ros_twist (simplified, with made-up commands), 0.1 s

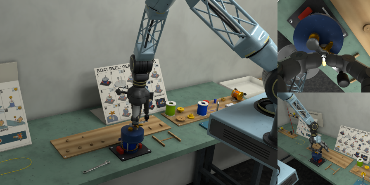R 616 150 139, 0 0 -100, 64 -76 -1, 4, tips 0 -14 158, 30 109 168, 0 13 160, -30 109 169. Base. Camera -475 1153 926, 68 -62 -40, -65 -75 7

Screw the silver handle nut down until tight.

twist: {linear: {x: 0.000, y: -0.001, z: 0.004}, angular: {x: 0.00, y: 0.00, z: -0.47}}
gripper: {position: 0.000}
thumb: {thumb_x: 0.000, thumb_y: -0.038, thumb_z: 0.020}
index: {index_x: 0.000, index_y: 0.030, index_z: -0.019}
middle: {middle_x: 0.000, middle_y: 0.050, middle_z: 0.030}
ring: {ring_x: 0.000, ring_y: 0.025, ring_z: -0.021}
cmd_vel: {linear: {x: 0.000, y: 0.000}, angular: {z: 0.00}}
